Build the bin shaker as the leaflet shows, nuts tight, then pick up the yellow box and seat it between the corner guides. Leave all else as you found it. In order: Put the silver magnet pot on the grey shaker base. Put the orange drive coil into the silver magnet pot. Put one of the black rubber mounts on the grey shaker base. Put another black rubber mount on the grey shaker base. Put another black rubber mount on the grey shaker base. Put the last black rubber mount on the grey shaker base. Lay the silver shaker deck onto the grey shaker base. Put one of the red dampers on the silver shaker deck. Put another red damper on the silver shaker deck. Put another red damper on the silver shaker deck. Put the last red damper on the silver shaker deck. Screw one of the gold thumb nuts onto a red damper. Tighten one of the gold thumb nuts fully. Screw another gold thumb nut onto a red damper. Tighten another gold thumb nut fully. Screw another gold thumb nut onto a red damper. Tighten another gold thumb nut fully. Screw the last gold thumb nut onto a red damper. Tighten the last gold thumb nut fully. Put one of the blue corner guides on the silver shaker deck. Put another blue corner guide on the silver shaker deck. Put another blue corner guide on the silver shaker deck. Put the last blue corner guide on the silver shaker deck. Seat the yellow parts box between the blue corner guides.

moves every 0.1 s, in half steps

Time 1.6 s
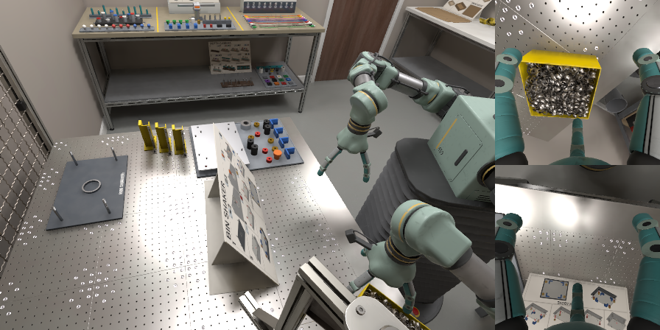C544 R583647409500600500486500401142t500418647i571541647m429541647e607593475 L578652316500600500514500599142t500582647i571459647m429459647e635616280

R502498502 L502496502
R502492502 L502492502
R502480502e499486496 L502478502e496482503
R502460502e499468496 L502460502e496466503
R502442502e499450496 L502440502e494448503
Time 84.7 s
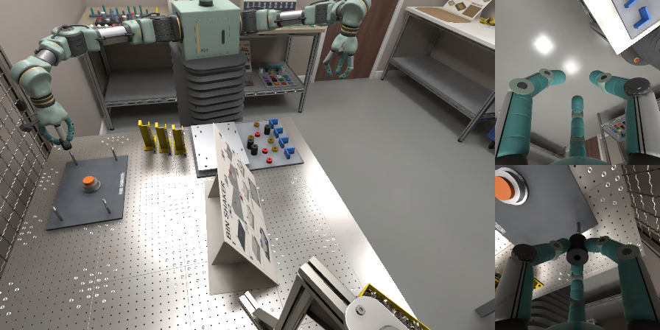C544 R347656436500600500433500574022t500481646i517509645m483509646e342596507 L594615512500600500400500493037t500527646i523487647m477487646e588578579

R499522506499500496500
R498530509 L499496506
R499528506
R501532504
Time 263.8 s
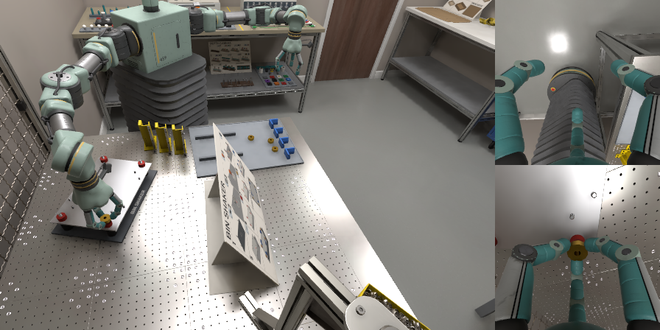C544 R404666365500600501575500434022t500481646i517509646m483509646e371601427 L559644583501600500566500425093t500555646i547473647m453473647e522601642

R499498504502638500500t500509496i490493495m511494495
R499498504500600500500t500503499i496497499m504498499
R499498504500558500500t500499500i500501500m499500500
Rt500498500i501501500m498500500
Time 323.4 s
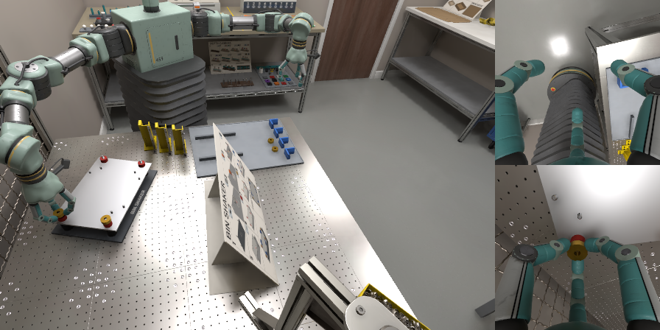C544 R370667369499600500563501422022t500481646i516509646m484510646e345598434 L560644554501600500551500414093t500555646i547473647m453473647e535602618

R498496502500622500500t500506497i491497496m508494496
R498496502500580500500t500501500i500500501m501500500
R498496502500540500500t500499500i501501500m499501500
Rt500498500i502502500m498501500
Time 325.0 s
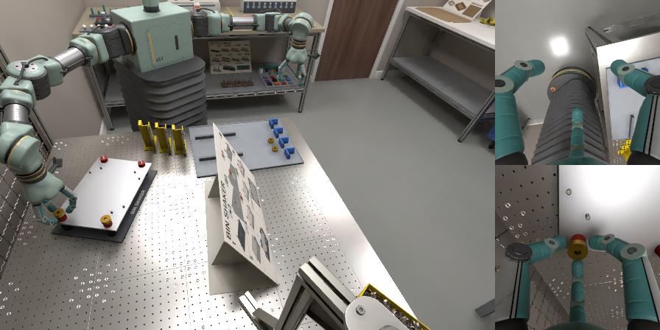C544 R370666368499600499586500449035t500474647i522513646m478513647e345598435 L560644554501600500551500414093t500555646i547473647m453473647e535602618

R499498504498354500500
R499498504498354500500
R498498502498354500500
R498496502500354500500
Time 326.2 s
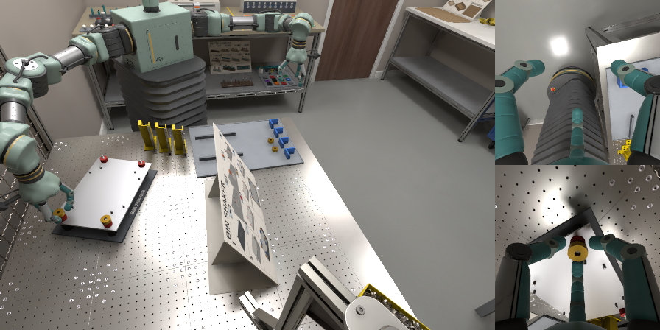C544 R370666368502600499451502587035t500474647i522513646m478513647e345596435 L560644554501600500551500414093t500555646i547473647m453473647e535602618

R501498504500354502500
R499498504500354502500
R498498502500356500500
R498496502498356500500
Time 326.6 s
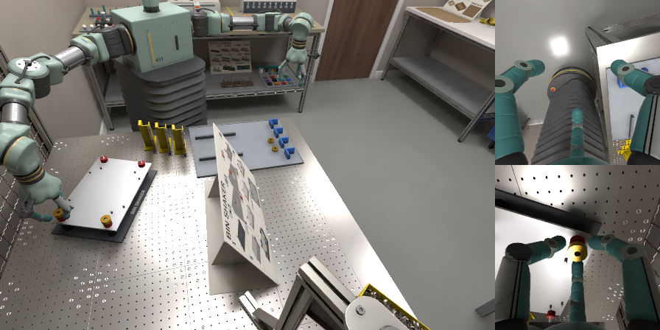C544 R370666368501600501403501523035t500474647i522513646m478513647e346596434 L560644554501600500551500414093t500555646i547473647m453473647e535602618

R499496504498354500500
R499496504498354500500
R499496504500354500500t500504500i497498500m504498500
R500496502500354500500t500505500i496498500m505497500
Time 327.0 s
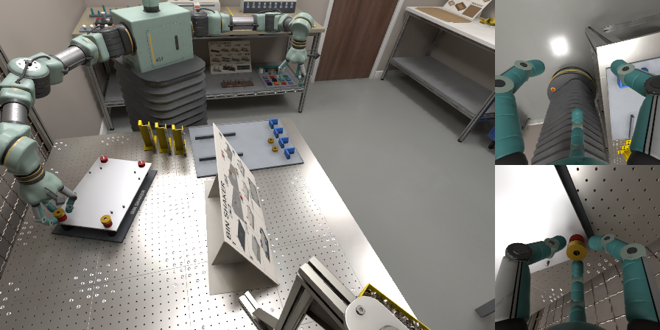C544 R370666368500600501418501443033t500475647i522512646m479512647e347596434 L560644554501600500551500414093t500555646i547473647m453473647e535602618

R500498502500362500500t500505500i496498500
R500498502500402500500t500505500i496498500m505497500
R499498504500456500500t500500499i496498500m501500500
R498496502500530500500t500500499i496498500
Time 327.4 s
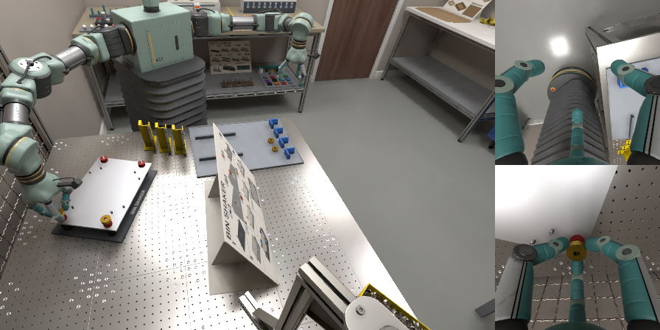C544 R370666368500600501466501406025t500479647i517510647m482510648e347596434 L560644554501600500551500414093t500555646i547473647m453473647e535602618

R498498502500588500500t500506497i495497497m508496496
R498498502500626500500t500511496i490494494m513492493
R499498504500640500500t500511496i489495494m513491493
R499496504500644500500t500511496m513490493
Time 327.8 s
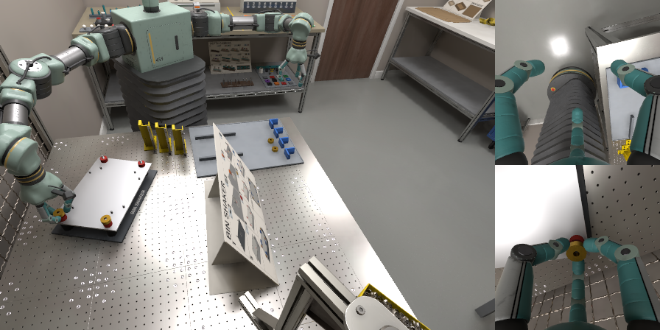C544 R370667368500600501420501440022t500480646i516509646m484511647e347597434 L560644554501600500551500414093t500555646i547473647m453473647e535602618

R499496504500644500500t500511496i488494494m514488492
R499496504500646500500t500512495i486493493m515487491
R499496504500646500500t500513494i485493492m516486490
R501496504500646498500e500496500
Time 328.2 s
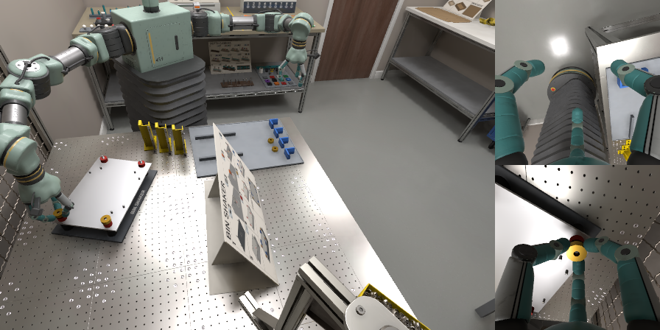C544 R369667368501600501400501509022t500480646i516509646m484511647e346597434 L560644554501600500551500414093t500555646i547473647m453473647e535602618

R501496504500644498500m515486490
R500496502500644498500
R500496502500644500500
R500496502500646500500
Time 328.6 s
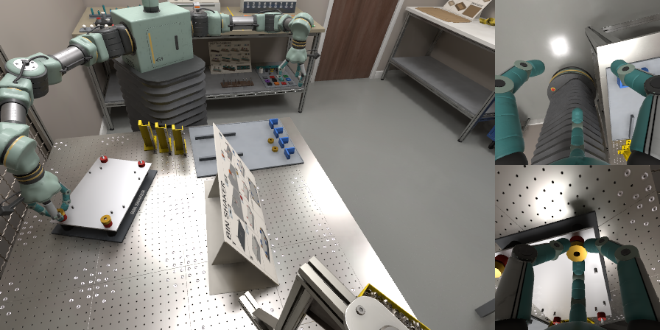C544 R369667369502600499448501585022t500481646i516509646m484511647e344597435 L560644554501600500551500414093t500555646i547473647m453473647e535602618

R500496502500646500500t500512495m515485491
R500496502500646500500
R500496502500644500500
R502496500500644500500i485493492m515484490
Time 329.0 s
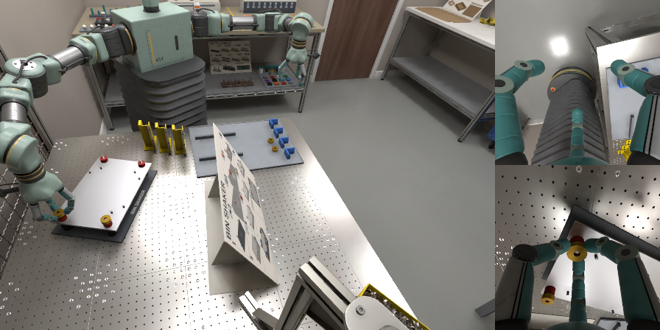C544 R369667369501600499528501596022t500481646i516509646m484511647e344597435 L560644554501600500551500414093t500555646i547473647m453473647e535602618

R502496500500644498500
R500496500500644498500
R500496500500644500500
R500496500500646500500
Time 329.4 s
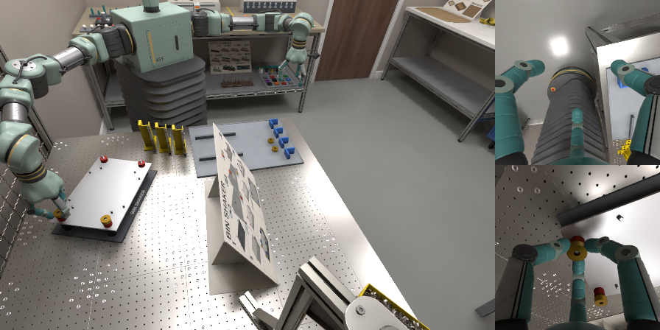C544 R370667369500600498589501545022t500481646i516510646m484511647e344598435 L560644554501600500551500414093t500555646i547473647m453473647e535602618

R500496500500646500500m514483490
R498496498500646500500
R498496498500644500500
R498496500500644500500
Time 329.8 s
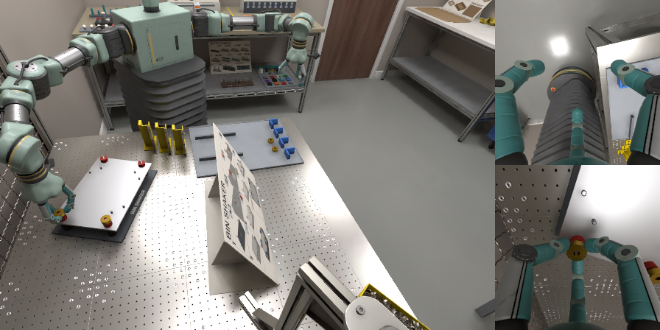C544 R370667369499600499596501474022t500480646i516509646m484510647e345598435 L560644554501600500551500414093t500555646i547473647m453473647e535602618

R498496500500646500500e518500497
R496498501500646500500
R496496501500638500500t500510496i489495495m512490493
R496496501500602500500t500504499i497498499m504496498
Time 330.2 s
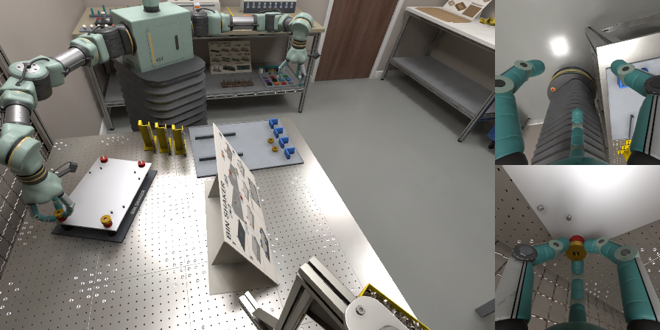C544 R370667368499600500537501407022t500480647i515509646m483510647e346598434 L560644554501600500551500414093t500555646i547473647m453473647e535601618

R496496503500558500500t500499500i501500500m499500500
R496498503498524500500t500498500i502501500m498501500
Rt500497500i502502500m497501500
Rt500496500i503502500m496502500
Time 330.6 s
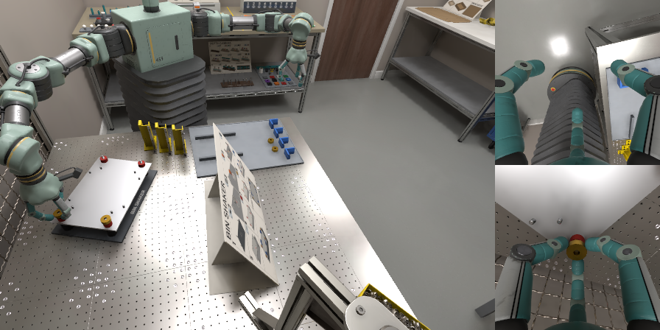C544 R370667368499600500512500401027t500477647i518510646m482511647e346599434 L560644554501600500551500414093t500555646i547473647m453473647e535601618

hold
Rt500499500m497501500
Ri502501500
R499496504500474500500i502501500
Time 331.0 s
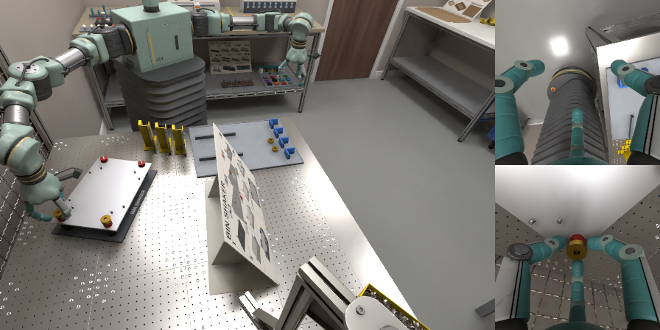C544 R370667368499600500512500401033t500474647i520512646m478513647e346599434 L560644554501600500551500414093t500555646i547473647m453473647e535601618

R499496504500432500500
R499494504500390500500
R501494504500368500500
R501494504500358500500
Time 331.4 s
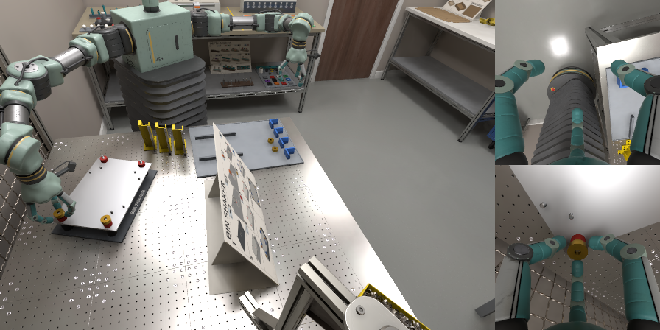C544 R370667369499600500558500418035t500475647i522513646m478513647e345598434 L560644554501600500551500414093t500555646i547473647m453473647e535601618

R501496504500356500500
R501496504498356500500
R499496504498356500500
R499496504498356500500
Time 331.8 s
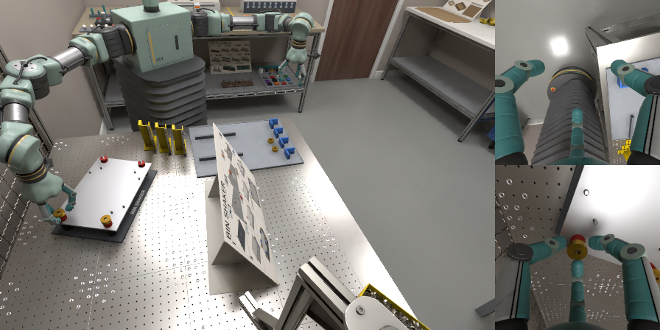C544 R370666369499600498599500487035t500475647i522513646m478513647e344598435 L560644554501600500551500414093t500555646i547473647m453473647e535601618

R499498504500356502500
R498498502500356502500
R498496502500356500500
R500496502498356500500
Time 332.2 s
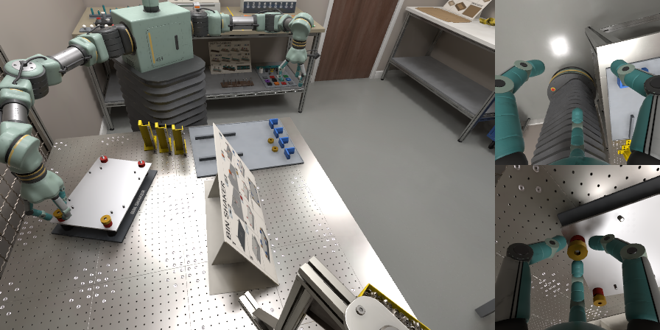C544 R370667369500600498583501556035t500475647i522513646m478513647e344598435 L560644554501600500551500414093t500555646i547473647m453473647e535601618

R498496502498356500500
R499496504498356500500
R498496502500356500500
R498496502500356500500
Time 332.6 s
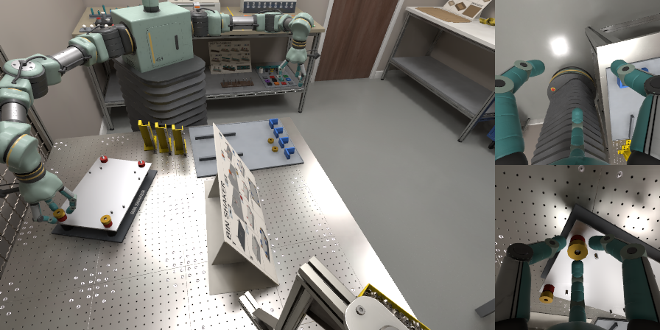C544 R370666369502600499505501600035t500475647i522513646m478513647e343597435 L560644554501600500551500414093t500555646i547473647m453473647e535601618

R500498502500356500500e520494498
R500498502498356500500
R500496502498356500500
R499496504498356500500
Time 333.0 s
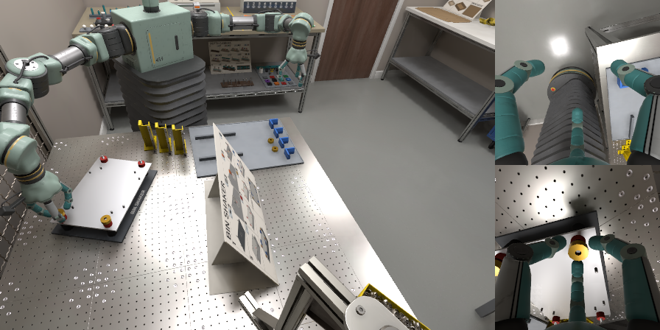C544 R370667369502600500430501571035t500475647i522513646m478513647e345596435 L560644554501600500551500414093t500555646i547473647m453473647e535602618

R499496504498356500500
R499496504500356500500
R498496502500356500500
R498498502500356500500
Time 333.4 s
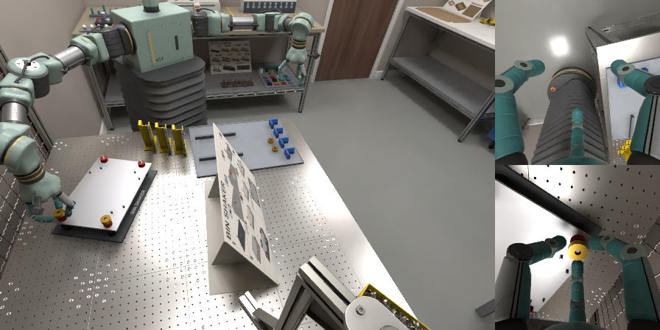C544 R370666369501600501400501497035t500475647i522513646m478513647e346596434 L560644554501600500551500414093t500555646i547473647m453473647e535602618

R500498502498356500500
R501498504498356500500t500506499i496498500m505497499
R501496504498356500500
R499496504500382500500t500506500i491495500m507496500
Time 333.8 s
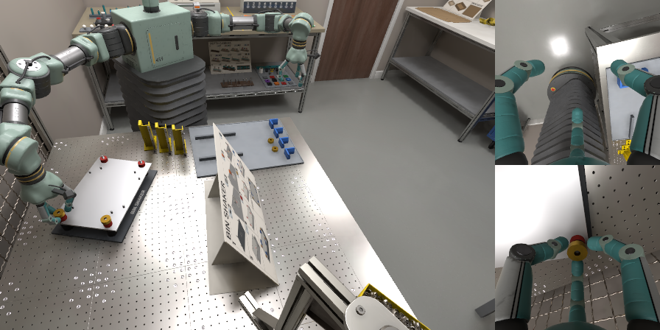C544 R370667369500600501434501425028t500479646i519511646m481511646e347596434 L560644554501600500551500414093t500555646i547473647m453473647e535602618

R498496502500424500500t500504500i496498500m504498500
Rt500501500i500499500m501500500
Rt500510495i489492493m512494493
Rt500519490i478486485m524487485
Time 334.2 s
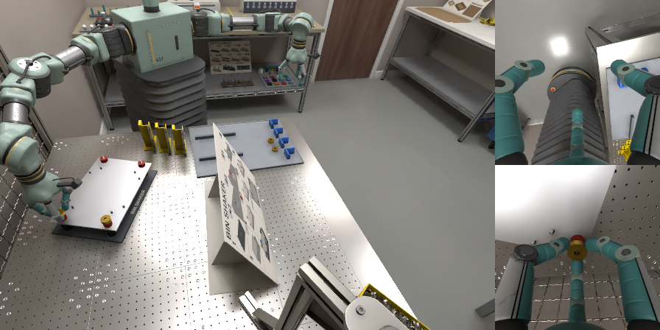C544 R370666369500600501463501407023t500480647i516510646m482509647e347596434 L560644554501600500551500414093t500555646i547473647m453473647e535602618

Rt500519490i477486485m524487485
R499496504500524500500t500517491i480487487m522489487
R499496504500566500500i480488488
R499496504500604500500
